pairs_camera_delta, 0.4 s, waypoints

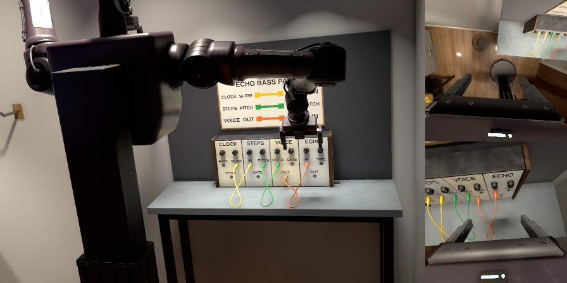R 312 13 1592, 23 68 70, 96 -3 -28, 110. L -306 -315 1618, 10 96 24, 96 -3 -28, 110. Base. Camera 640, -10 -96 -24

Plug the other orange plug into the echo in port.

done
